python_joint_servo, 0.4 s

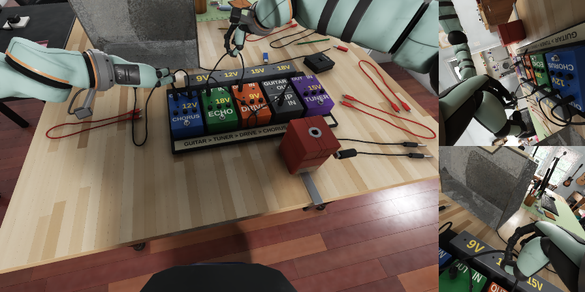R joints 102 45 -79 72 -111 56 -143, 688 -42 157, -5 34 -94, 99 16 0, 0, tips 16 31 91, 19 42 92, 5 38 53. L joints 114 81 -106 122 23 -7 14, 564 121 189, 84 -18 -51, 19 98 -2, 13, tips 14 -21 90, 14 -58 92, 6 -36 62. Torso joints 163. Base. Head -1 44. Camera 193 -1 472, 54 -2 -84, -2 -100 1
right.servo_j([1.786, 0.788, -1.376, 1.263, -1.940, 0.980, -2.498])
right.gripper.move(0.000)
right.move_thumb(0.016, 0.031, 0.091)
right.move_index(0.019, 0.042, 0.092)
right.move_middle(0.005, 0.038, 0.053)
left.servo_j([1.993, 1.407, -1.850, 2.129, 0.403, -0.128, 0.240])
left.gripper.move(0.013)
left.move_thumb(0.014, -0.021, 0.090)
left.move_index(0.014, -0.058, 0.092)
left.move_middle(0.006, -0.036, 0.062)
torso.move(0.163)
base.move(0.000, 0.000, 0.000)
head.move(-0.024, 0.769)

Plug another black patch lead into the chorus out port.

right.servo_j([1.786, 0.786, -1.378, 1.265, -1.945, 0.979, -2.491])
right.move_thumb(0.015, 0.036, 0.088)
right.move_index(0.017, 0.038, 0.089)
right.move_middle(0.005, 0.037, 0.053)
left.servo_j([1.973, 1.442, -1.834, 2.131, 0.365, -0.076, 0.207])
left.move_thumb(0.015, -0.021, 0.090)
left.move_middle(0.006, -0.037, 0.061)
